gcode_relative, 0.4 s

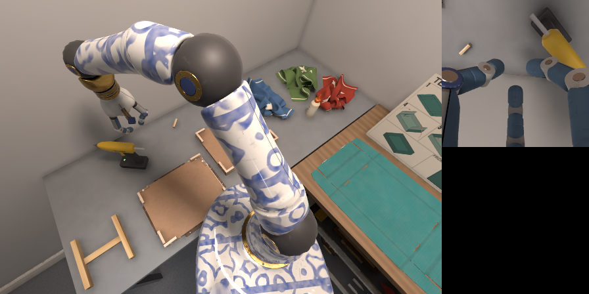R 430 389 228, 7 -4 -100, -8 100 -4, 28, tips 0 -22 147, 19 11 147, -19 11 146. Base. Head -6 60. Camera 6 145 765, 49 -5 -87, -10 -100 0

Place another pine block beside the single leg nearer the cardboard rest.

G91 G1 X89.0 Y-41.4 Z-53.0 A1.0 B-3.3 C-11.2 S28.3
